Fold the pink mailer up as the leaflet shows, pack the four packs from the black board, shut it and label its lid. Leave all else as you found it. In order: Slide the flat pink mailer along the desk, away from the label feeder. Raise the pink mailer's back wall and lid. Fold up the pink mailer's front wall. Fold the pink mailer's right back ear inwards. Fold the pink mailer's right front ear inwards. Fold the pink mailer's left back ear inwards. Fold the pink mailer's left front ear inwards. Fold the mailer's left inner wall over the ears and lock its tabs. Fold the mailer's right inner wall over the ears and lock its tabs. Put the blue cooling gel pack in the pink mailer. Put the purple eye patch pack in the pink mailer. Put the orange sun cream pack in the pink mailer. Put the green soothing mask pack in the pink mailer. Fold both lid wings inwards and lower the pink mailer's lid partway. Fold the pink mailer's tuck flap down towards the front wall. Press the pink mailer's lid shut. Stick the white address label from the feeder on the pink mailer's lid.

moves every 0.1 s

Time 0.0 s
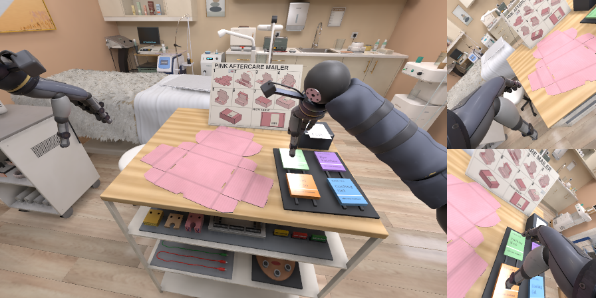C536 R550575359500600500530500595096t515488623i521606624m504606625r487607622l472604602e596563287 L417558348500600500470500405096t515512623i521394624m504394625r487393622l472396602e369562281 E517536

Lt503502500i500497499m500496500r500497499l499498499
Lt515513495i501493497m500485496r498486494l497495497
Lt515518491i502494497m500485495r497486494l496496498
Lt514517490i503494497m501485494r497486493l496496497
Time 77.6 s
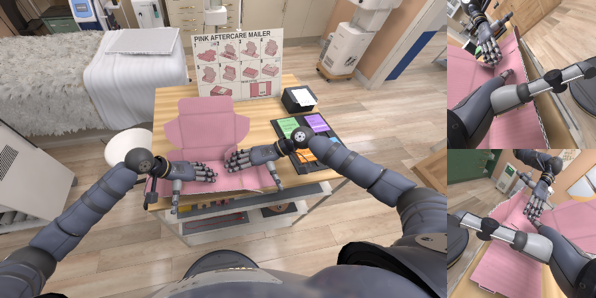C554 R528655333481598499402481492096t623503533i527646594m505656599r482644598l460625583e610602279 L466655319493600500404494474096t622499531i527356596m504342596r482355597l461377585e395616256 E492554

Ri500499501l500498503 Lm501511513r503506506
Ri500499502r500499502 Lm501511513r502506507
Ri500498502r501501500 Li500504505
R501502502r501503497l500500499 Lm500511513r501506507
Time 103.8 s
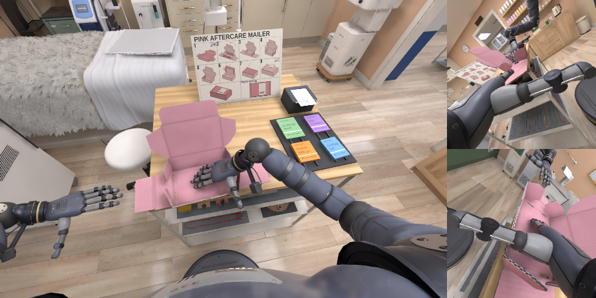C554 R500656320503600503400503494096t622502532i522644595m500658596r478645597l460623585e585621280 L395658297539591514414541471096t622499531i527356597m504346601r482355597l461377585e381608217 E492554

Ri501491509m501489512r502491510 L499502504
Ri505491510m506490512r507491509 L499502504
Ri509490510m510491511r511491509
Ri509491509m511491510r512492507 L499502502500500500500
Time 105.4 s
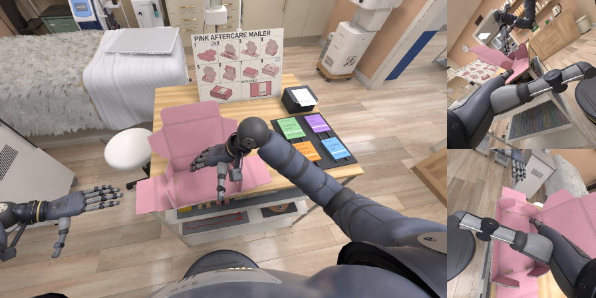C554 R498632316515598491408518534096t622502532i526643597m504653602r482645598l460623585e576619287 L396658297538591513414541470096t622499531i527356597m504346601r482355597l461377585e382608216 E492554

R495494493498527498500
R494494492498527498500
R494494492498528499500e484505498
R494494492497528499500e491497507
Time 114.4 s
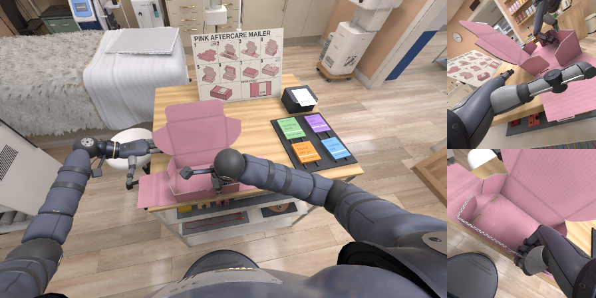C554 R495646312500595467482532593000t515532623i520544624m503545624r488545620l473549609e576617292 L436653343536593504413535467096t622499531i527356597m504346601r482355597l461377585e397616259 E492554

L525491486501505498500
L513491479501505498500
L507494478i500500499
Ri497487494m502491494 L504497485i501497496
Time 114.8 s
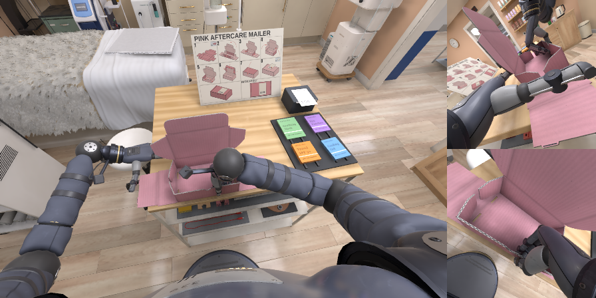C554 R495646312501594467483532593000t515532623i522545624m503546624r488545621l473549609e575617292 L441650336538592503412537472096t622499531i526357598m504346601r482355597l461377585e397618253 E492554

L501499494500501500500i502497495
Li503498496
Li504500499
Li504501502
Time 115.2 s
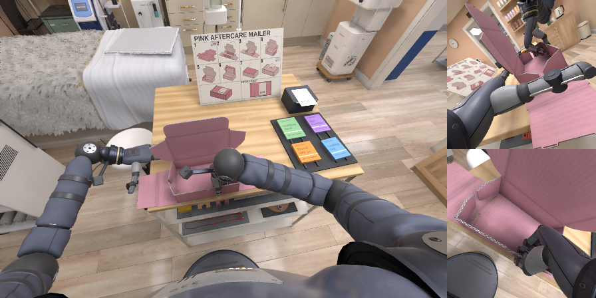C554 R495646312501594467483532593000t515532623i521544624m504545624r488545621l473549609e575617292 L441650334538593502411537472096t622499531i527355594m504346601r482355597l461377585e396619252 E492554

L500500505i503504506
L499501511i502504506
L497502512500499500500i499504505
Ri498488494m501490494 L496502510i497500500
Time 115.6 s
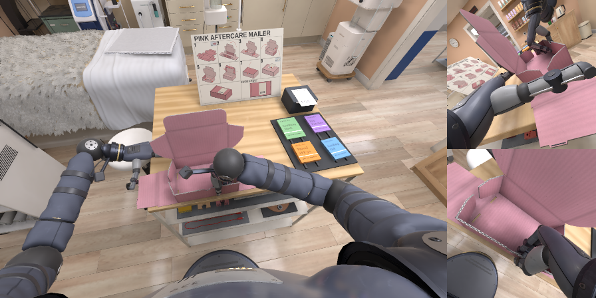C554 R495646312501594467483532593000t515532623i521544624m504546624r488545621l473549609e575617292 L440651338538592502412537471096t622499531i529359600m504346601r482355597l461377585e397618255 E492554

L494503509500498500500i498498498
L491504508500498500500i499497497
L477502503500498501500
L460499497500499503500i500498498
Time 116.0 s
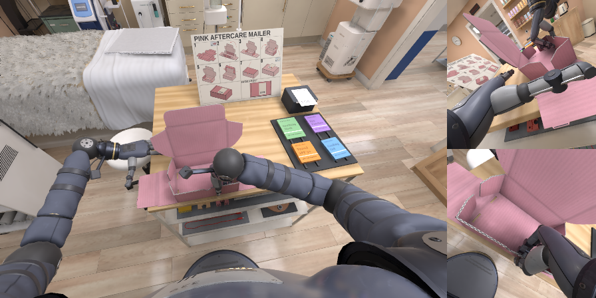C554 R494646312501594467483532593000t515532623i520545624m505546624r488545621l473549609e575617292 L435652341538593503412537469096t622499531i527356597m504346601r482355597l461377585e397617257 E492554

L450498493499499503500i500498498
Rt503526490m501489493 L449499492499500503500i500498497
L451501487500500503500i500499498
L453503481i499501501
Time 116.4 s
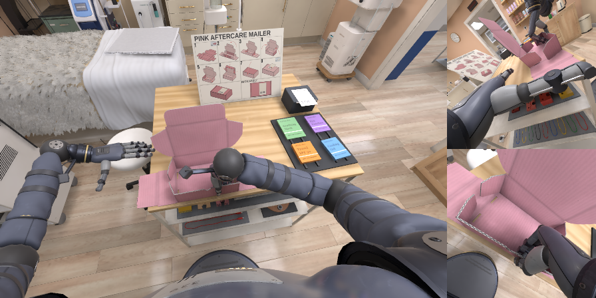C554 R495646312500594467483532593000t515532623i520545624m504546624r488545621l473549609e575617292 L411651336533594503411533469096t622499531i527355595m504346601r482355597l461377585e389612255 E492554

L462509466502501500500e482493472
L472514453505502498500i500502502
L478517445506503496500i500501501
L480516445506503496500
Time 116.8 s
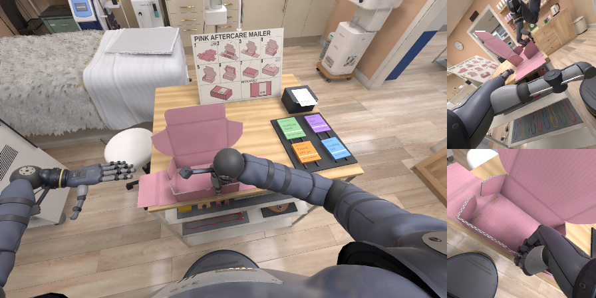C554 R495646312500595467483532593000t515532623i520545624m504546624r488545621l473549609e575617292 L399657316537592509411538474096t622499531i527357597m504346601r482355597l461377585e383610239 E492554

L487511464504502497500
L496505486
L500501499500500500500
hold
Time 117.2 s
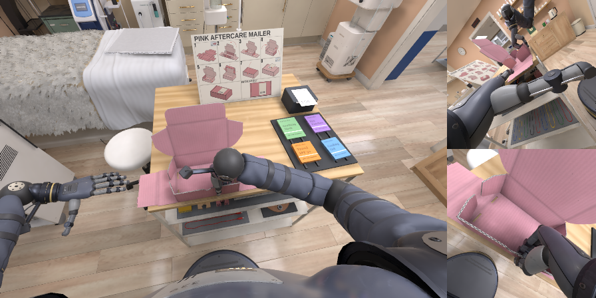C554 R495646312500594467483532593000t515532623i520545624m504545624r488545621l473549609e575617292 L396659310539591512412541476096t622499531i527357597m504346601r482355597l461377585e382610231 E492554

hold
Ri499489495m502488492
L502510498500501498500
L505530494501504494500
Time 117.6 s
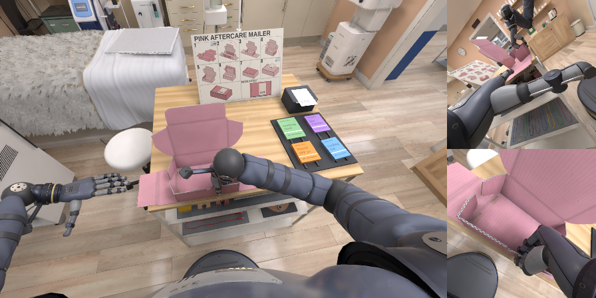C554 R495646312500595467483532593000t515532623i521545624m504545624r488545621l473549609e575617292 L397662309541590511413543477096t622499531i527357597m504346601r482355597l461377585e383611232 E492554

L511540493502505493500
L519533497502504494500
L522517500501503496500
L520499501
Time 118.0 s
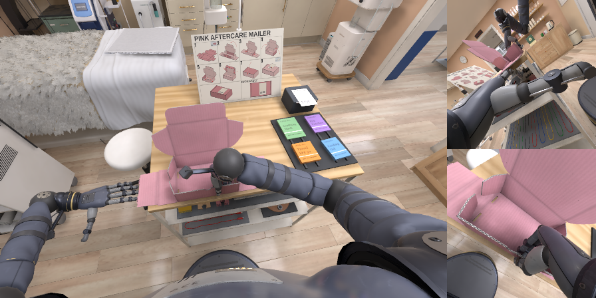C554 R495646312500594467483532593000t515532623i521545624m504545624r488545621l473549609e575617292 L405674308549586510415550483096t622499531i527357597m504346601r482355597l461377585e389616237 E492554

L514484501
Ri498490495m502488491 L507476500499499502500
L504472499499497504500
L505470497498495507500
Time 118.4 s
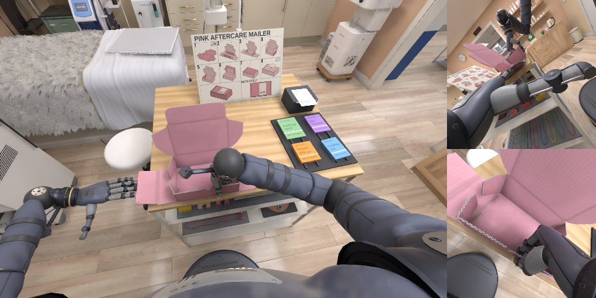C554 R495646312500595467483532593000t515531623i522544623m504545623r488545620l473549609e575617292 L408663307545589511413546480096t622499531i527357597m504348603r482355597l461377585e388615230 E492554

Ri498492496 L506469495497493509500e486485471
L507468494497492510500m501498498
L510468495498493509500
R500502499499500500500t503528489i497494497 L514469498498496506500m502496496
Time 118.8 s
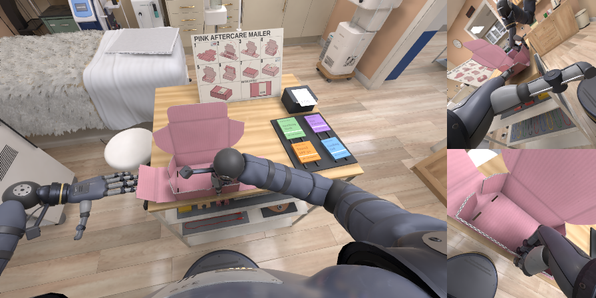C554 R495646312500595468483532593000t515531623i523543623m504545623r488545620l473549609e575617292 L410652306531594511411533469096t622499531i527357597m504349604r482355597l461377585e381609219 E492554

L518471501499498502500m503494493
L522473504m504492490
Rt503527490i498491496 L524477505m503496494
L525481505m501496494
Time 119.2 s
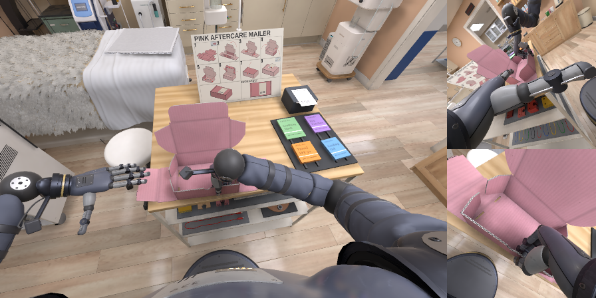C554 R495646312500595468483532593000t516532623i523546624m504545623r488545620l473549609e576617292 L419640306529595511411531467096t622499531i527357597m507343597r482355597l461377585e380606219 E492554

L520487504m498501501
L510494502m497504505
hold
hold
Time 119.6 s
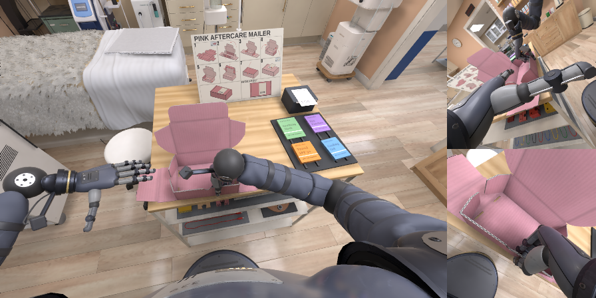C554 R495647312500595468483532593000t517532623i525545624m504544622r488544620l473549609e575617292 L424637307529595511411531468096t622499531i527357597m504346601r482355597l461377585e380607220 E492554

hold
hold
L501499499
L501499498
L501499498
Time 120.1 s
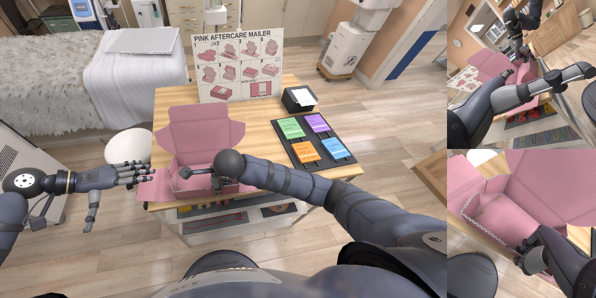C554 R495646312500595468483532593000t517532623i525545624m504544622r488544620l473549609e575617292 L424637307529595511411531468096t622499531i527357597m504346601r482355597l461377585e380607220 E492554

hold
Ri495490495m502488492
hold
Lt495507520i498513513m500527519r504526520l506509510
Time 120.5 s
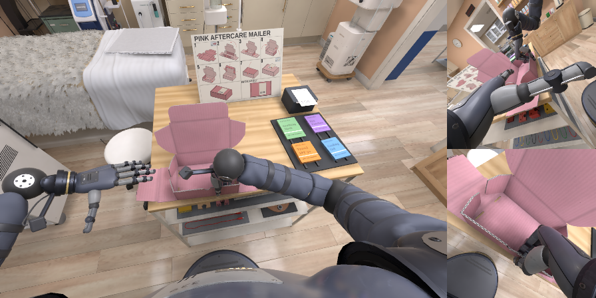C554 R495646312500595468483532593000t516532623i518545624m504545622r488544620l473549609e575617292 L424637307529595511411531468096t622499532i527357597m504347603r482356598l462377586e380607220 E492554

Lt478516551i495534526m500542523r505537524l510516515
Lt452518569i495533523m500533515
Rt501526489 Lt425510565i497520512m500518506
Lt420497541i499509504m500510502r501505502l502505504
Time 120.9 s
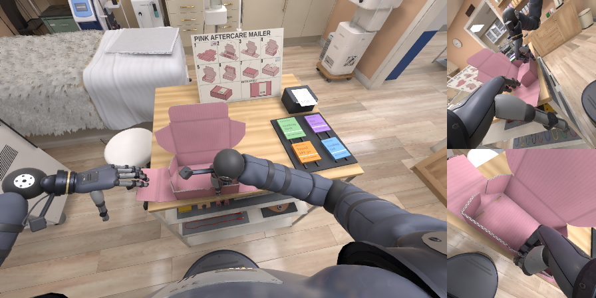C554 R495646312500595468483532593000t516532623i518545624m504545622r488544620l473549609e575617292 L424637307529595511411531468096t558520613i521390623m504388624r487392621l471393600e380607220 E492554

hold
hold
Rt500526489r500499499 Lt491498501
Lt494499500
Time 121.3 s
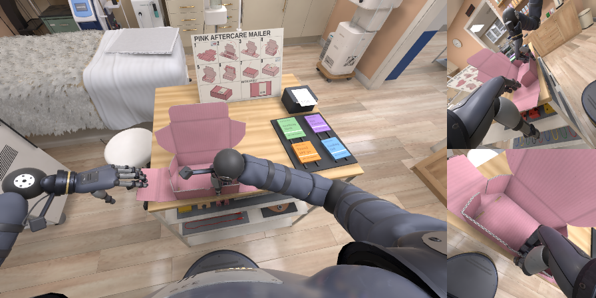C554 R495646312500595468483532593000t516532623i518545624m504545623r488544620l473549609e575617292 L424637307529595511411531468096t518513623i521394624m505393625r488394622l472396602e380607220 E492554

hold
hold
Lt503500501i500499500m499497500r500498500l499499500
Lt516510496i501490496m500485496r498486494l496493495
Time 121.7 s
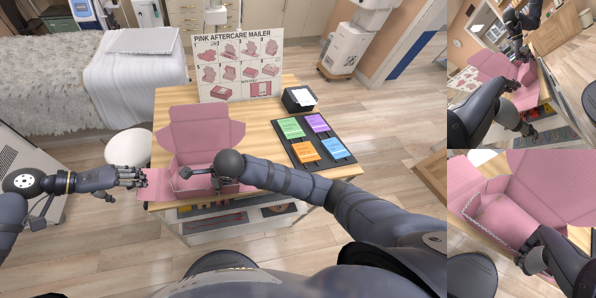C554 R495646312500595468483532593000t516532623i518545624m504545623r488544619l473549609e575617292 L424637307529595511411531468096t518513623i521392624m504391625r488392621l471395602e380607220 E492554

Rt499526490i501488495 Lt515518492i502494498m500485496r497486494l496496498
Lt513518490i502494497m500485495r497486493l496496498
Lt512512492i502494497m500486493r498487492l497496497
Ri498492496 Lt514506493m500486492r498487491l498496497
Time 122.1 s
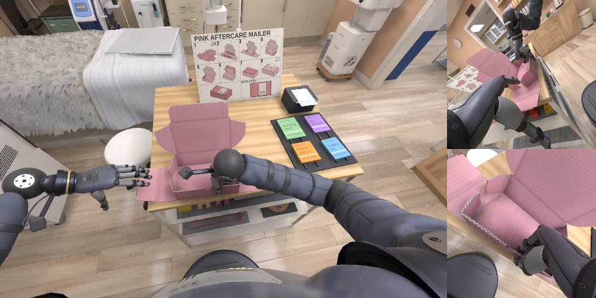C554 R495646312500595468483532593000t516532623i522545624m504544622r488544619l473549609e575617292 L424637307529595511411531468096t538529614i524383619m504370617r484372611l467391599e380607219 E492554

Ri498493497r500500501 Lt514503495i501494496m500487492r499487491l498496497
Lt512503494i501494496m500491494r499489491l498496497
Rt498526489i498491496r500499500 Lt510502495m500494496r499492492l498496497
Lt511502495i501491494m500496498r499493493l499496496
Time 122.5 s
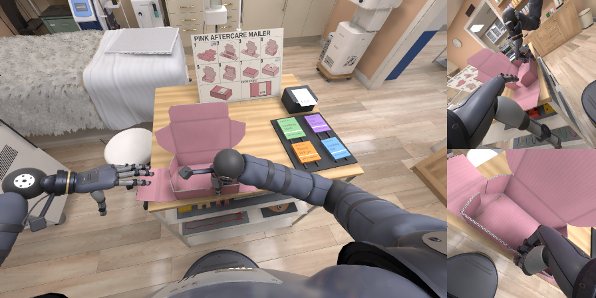C554 R495646312500595468483532593000t516532623i519545624m504544623r488544620l473549609e575617292 L424637307529595511411531468096t554531608i525376615m504358610r483358600l465386595e380607219 E492554

Li501492494m500497499l499496496
Ri501488495 Lt510501495i501492494m500497499
Lt512505490i501493494m500496498l499496496
L497502500t513505488i500493493m500496497l499496496
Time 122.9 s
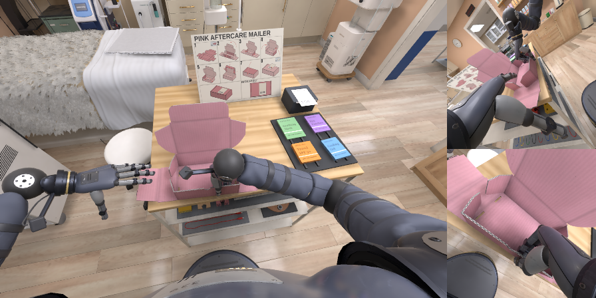C554 R495646312500595468483532593000t515532623i520545624m504544623r488544620l473549609e575617292 L424637307529595511411531468096t569526604i526366607m504353608r482355597l465384593e380607220 E492554

R500501500499499500500i499491496r501498499 L479512499501502499500t514503488i500494494m500495496
R500502500499498500500 L460524499501505497500t512500490i501493492m500496496l498496496
R500502500499498500500t499526490i500490495 L451531499501506496500t510499492i501494493m500496497l498497496
R501503500499498499500i501487494m501489492 L453534500501506495500t510498491m500497498l499497496
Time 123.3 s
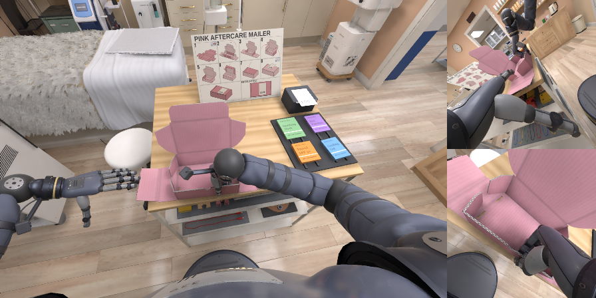C554 R495647312501595467480532593000t515532623i518545624m504544622r489543620l473549609e576617292 L408647306534593510410536474096t585527591i527357598m504347603r482355597l463381590e380607221 E492554

R501503500499498500500 L466541500502504494500t510497491l499497496
R501504500499498500500i500489495 L481549500502502493500t510497491
Ri498492496m501490493r500499499 L494551501502501493500t507497493m500499498
L505546502502501493500t507497492l499497496
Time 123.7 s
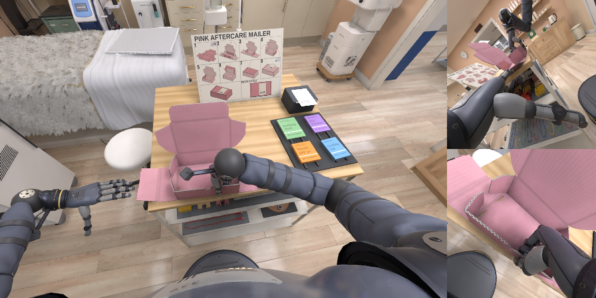C554 R495647312502595468478532592000t516532623i518545624m504544622r489542619l473549609e576616292 L401667307546588512414547478096t597522581i527357596m504346602r482355597l463380589e385613230 E492554

R501504500i500489495 L517528503501500496500t508497490m500500499
Rt498526490i501487494 L525507504t506497494m500501501l499497496
L520487503500500502500t506497493l499497496
Ri499490496 L511475501499500503500t507496490l499497496
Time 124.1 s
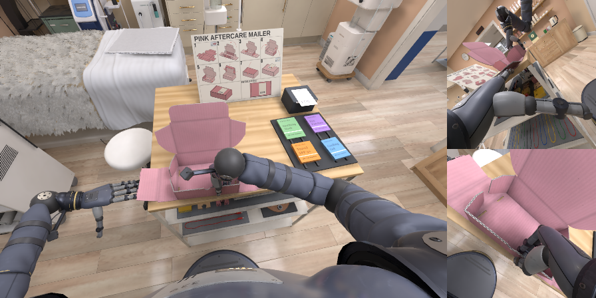C554 R494647312502595468478532592000t516532623i521545624m504544622r488542619l473549609e576616292 L409668308546588512415548479096t606517571i527357596m504347602r482355597l463379588e389617230 E492554

L508471501498500505500t508496487l499497496
L511471501498500506500t507495486
L513469502498500507500t507495485m501499499l499497496e488488490
Ri500489495m501490494 L515469502498500507500t505496486m501497497e488487493
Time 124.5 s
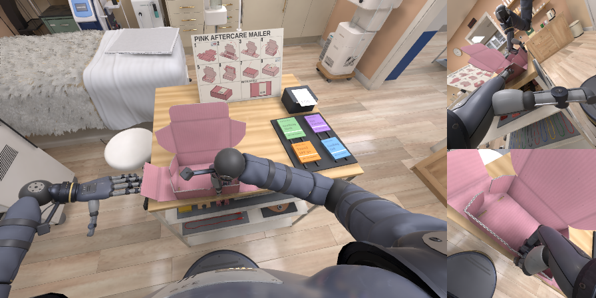C554 R495647312502595468478532592000t515532623i519545624m504544622r488542619l473549609e576616292 L414655308537592510411538477096t616509554i527357596m504349604r482355597l462378587e385613225 E492554

L517471503499500505500t504496489m502495495l499497496e490490496
Rt497527489i500490495r500501501 L518473503499500504500t503496488m502493492l498497496e493493499
L519476502499500504500t503496490m502495492
L519480503499500503500t503495490m500496494l499499498
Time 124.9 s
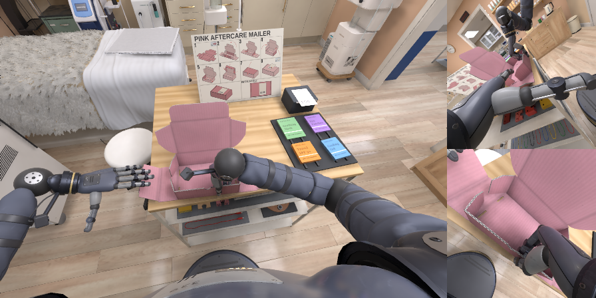C554 R495647312502595468479532592000t515531623i520544623m505544622r488543620l473549609e576616292 L421644308530595508408532476096t620503540i527357596m506343597r482355597l461375583e381609224 E492554

R501504499499499500500 L512488502t502496491m499501500
L505496501t501498493m498504505l501501501
Ll501501502
hold
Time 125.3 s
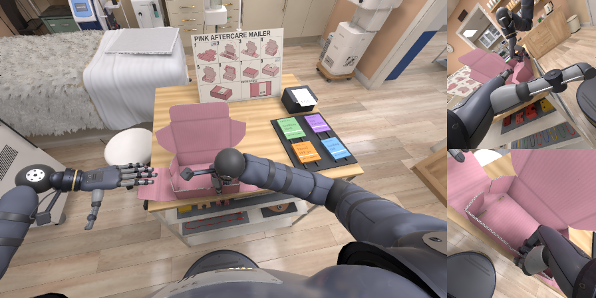C554 R495647312502595468478532592000t515531623i520544623m505543622r488543620l473549609e576616292 L423642309530595508408531476096t622499532i527357596m504346600r482355597l461376584e381609225 E492554

L497501500m500501502
R501503498503500500500 L480506498501500498500l500500499
R501503496508500501500 L462513496501500496500
R501503495510499501500 L455520494501500495500l499498497
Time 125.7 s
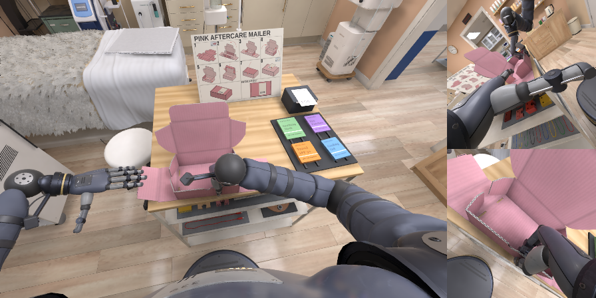C554 R495647312501597476478524595000t515532623i520544623m505543622r488543620l473549609e577616291 L413646307534594509409535477096t622499532i527356596m504347602r482355597l462377586e380608224 E492554

R501503494510499501500 L459525494501500495500
R501503495510500501500 L473533497502500494500
R501503495510500501500 L488540499502500494500
R502503494510500502500 L504538501501500494500
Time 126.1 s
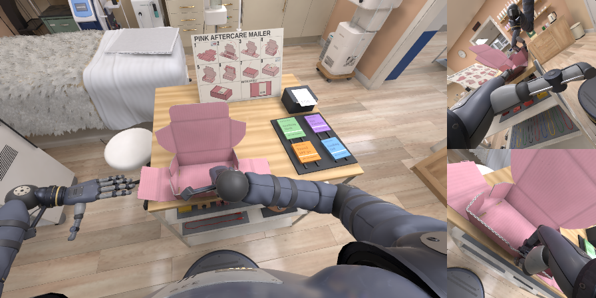C554 R495646311500600491478509597000t515532623i520545623m505543622r488543620l473549609e579617289 L403661306543590511413544477096t622499532i527356596m504347602r482355597l461376584e383611226 E492554

R502503494510499502500e507500495 L514529503501500496500
R501503495510499501500 L523516504
R501504495510500501500 L526504503
R501504496 L521488502500500502500
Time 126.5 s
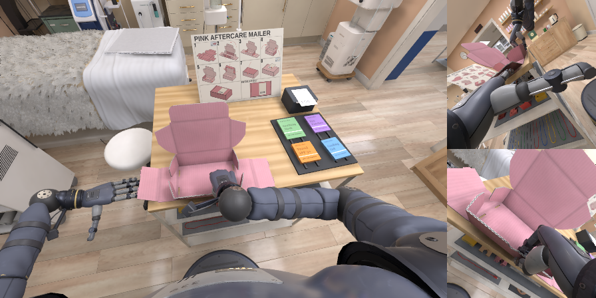C554 R495646310498600506478493597000t515532623i520545623m505544622r488543620l473549609e581618287 L413666308545589512414546478096t622499532i527356596m504347602r482355597l461376584e388616228 E492554

L513476501499500504500
L509471501498500505500
L511470501498500505500m500499498
L514470502499500505500m501498496
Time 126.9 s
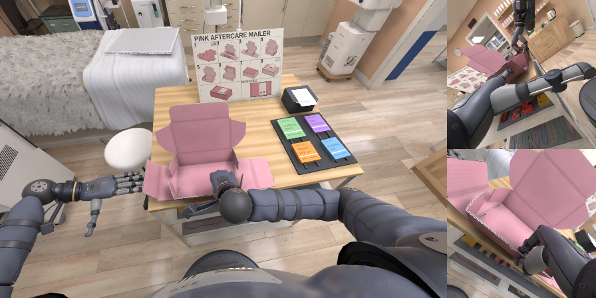C554 R495646310498600506478493597000t515532623i520545623m505543622r488543620l473549609e581618287 L417653308538592510411539477096t622499532i527356596m504349604r482355597l461375584e385613224 E492554

L516471502499500506500m501495493
L517474502498500506500m501493492e490490501
L517478502498500505500m501496496e492491503
L511487501m500500501e496496502
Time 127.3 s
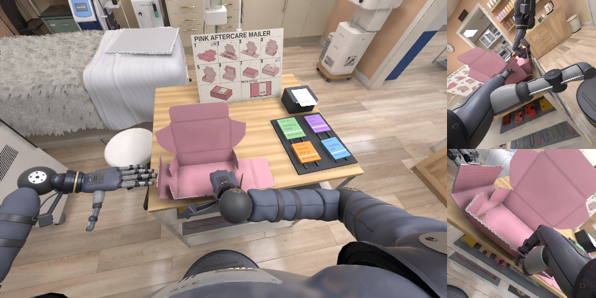C554 R495646310498600506478493597000t515532623i520545623m505543622r488543620l473549609e581618287 L423644308530595508408531476096t622499532i527356596m505343598r482355597l461375583e382609224 E492554

Lm499503505
Lm499505506
Lm499507508
Lm499506506
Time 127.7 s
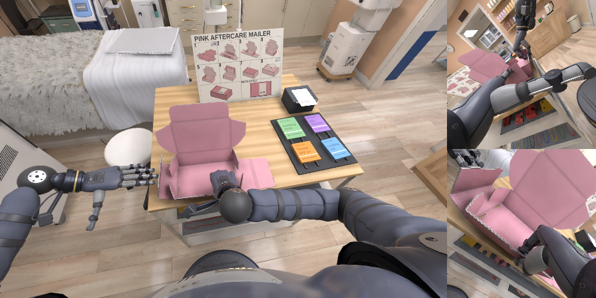C554 R495646310498600506478493597000t515532623i520545623m505543622r488543620l473549609e581618287 L424643308530595508408531476096t622499532i527356596m504349604r482355597l461375583e381609224 E492554

Lm500503502
Lt499502503i499502503m500504502r501504505l501501501
Lt488512535i495526522m501549518r505532523l511520519
Lt466518562i494539528m501554518
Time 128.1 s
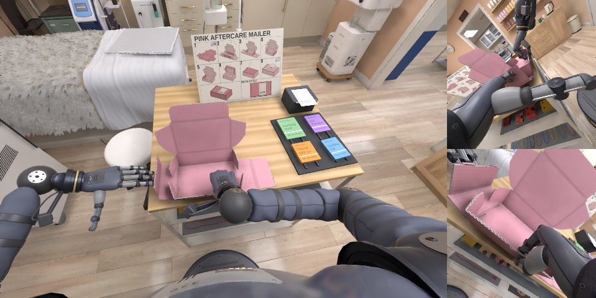C554 R495646310498600506478493597000t515532623i520545623m505543622r488543620l473549609e581618287 L424643308530595508408532476096t620503543i525363604m504365616r484364607l465382591e381609224 E492554

Lt438516571i496532520m501544509
Lt414503554i498517508m500506501r501512504
Lt428495528m500492500r500506502
Lt458493510i500501500m499489500r501506502
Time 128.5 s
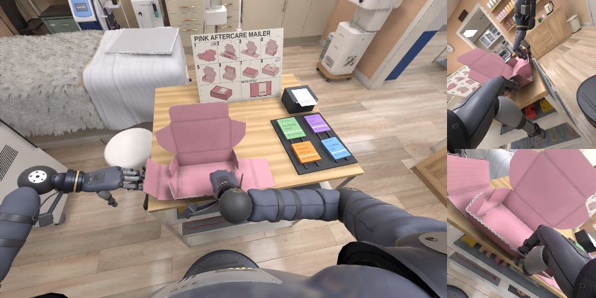C554 R495646310498600506478493597000t515532623i520545623m505543622r488543620l473549609e581618287 L424643308530595508408531476096t524515622i520396625m504398625r487391621l472399604e381609224 E492554

Li500499500m499493500r500503501
Lt495499501m500495500r500501500
Li500498500m500496500
L502500501501501499500t499489502i500510501m500505500r500505500l500506503
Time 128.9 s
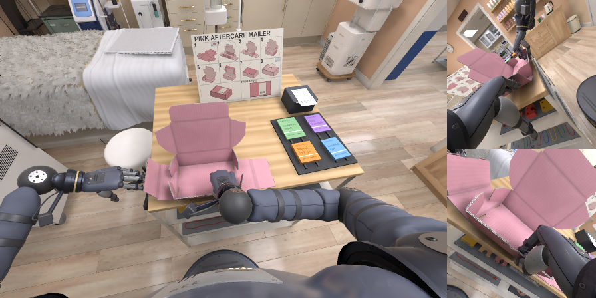C554 R495646310498600506478493597000t515532623i520545623m505543622r488543620l473549609e581618287 L424643308530595508408531476096t515513623i521394624m504393626r487393622l473399604e381609224 E492554

L505501503503503495500t500485502i500512501m500512500r500512500l500511505
L508503504505505490500t500486501i500512500r500512500l500511504
L509503505506505488500i500511500m500511500r500511500l500512502
L509503505506505489500i500512500m500512500r500512500l500510500
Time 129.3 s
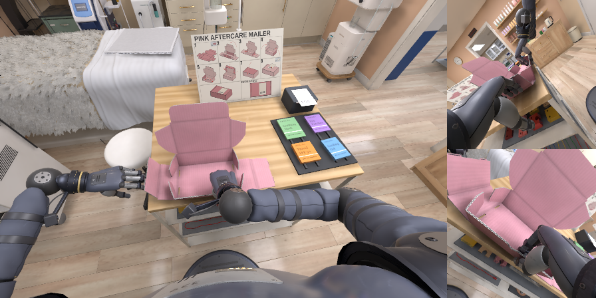C554 R495646310498600506478493597000t515532623i520545623m505543622r488543620l473549609e581618287 L428644310544589512412545485070t515496625i521412625m504409626r487409622l473416610e385613226 E492554

L510503504506506489500t500497498i500512500m500512500r500512500
L511503504506506489500t500490500i500505500m500512500r500511500
L511502505506505489500t500488500i500504500m500505500r500505500
L511500504507504490500t500498500r500503500
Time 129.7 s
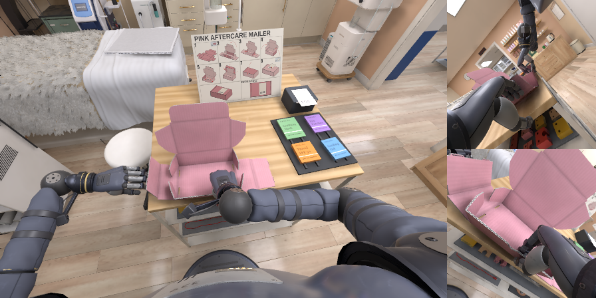C554 R495646310498600506478493597000t515532623i520545623m505543622r488543620l473549609e581618287 L433644312559579516420560496050t515486624i521421625m504422625r488421622l473420609e390618230 E492554

L512496504507503493500t500490499i500508499m500503499
L512494503507502496500t501479496i500513498m500507498
L513492503508501497500t502474495i500513498m500507499r500501500
R501504499498499499500 L513492502508501497500t500506501i501494501m500496501
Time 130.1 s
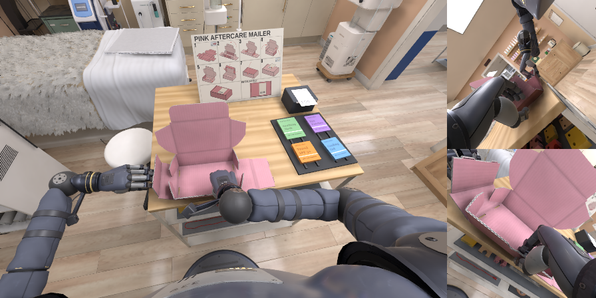C554 R495646310498600506478493597000t515532623i520545623m505544622r488543620l473549609e581618287 L438641313565572523425566506018t516466621i521434624m504430624r488422622l473420609e394621230 E492554

R501504501493499499500 L512492502507501497500m500492502
R500505503489500498500 L513493502507501498500i500490501m500491502
R500505504486500498500 L514494502508501499500m500494501
R500505504486500498500 L514494502508501499500
